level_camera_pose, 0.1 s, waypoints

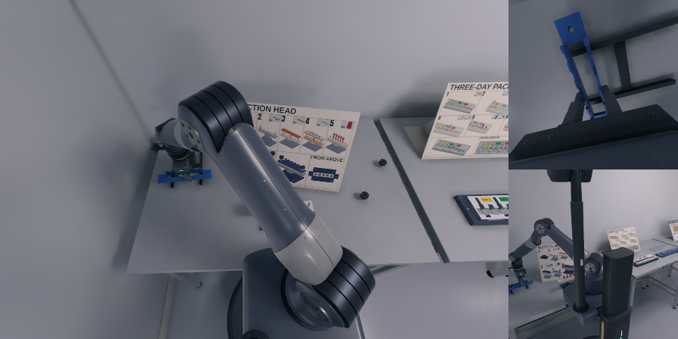R -245 694 446, -1 100 0, -12 0 99, 35. Base. Head -2 56. Camera 743, 0 83 56, 100 0 0
R439673361499600500488500599035 B500500500 E500500

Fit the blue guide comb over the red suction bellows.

R447661358500600500488500599000 E502498
